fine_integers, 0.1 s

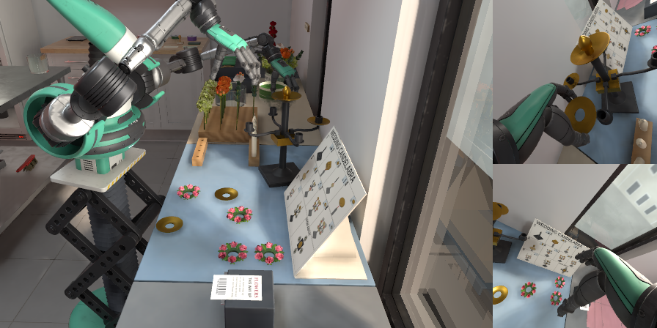R 452 -40 469, -1 0 -100, 100 0 -1, 96, tips 15 -12 123, 21 106 124, 4 106 125, -13 107 122, -28 104 102. L 518 438 278, 3 -3 -100, -85 52 -4, 77, tips 15 0 124, 23 -93 125, 6 -92 125, -10 -43 56, -22 -41 51. Base. Camera 718 -1024 743, -20 86 -46, 97 23 1
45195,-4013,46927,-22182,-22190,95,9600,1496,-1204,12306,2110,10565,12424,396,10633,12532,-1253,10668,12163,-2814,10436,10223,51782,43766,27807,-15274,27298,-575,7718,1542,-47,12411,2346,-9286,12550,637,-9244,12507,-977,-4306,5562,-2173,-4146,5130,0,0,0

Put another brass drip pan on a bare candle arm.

45155,-4006,46939,-22183,-22190,92,9600,1492,-1200,12307,2113,10562,12425,393,10631,12533,-1256,10666,12164,-2816,10434,10224,49912,42581,26589,-15267,27257,-2279,6225,1519,-1027,12534,2384,-8860,12639,632,-8853,12514,-996,-4248,5596,-2115,-4106,5168,13,17,2
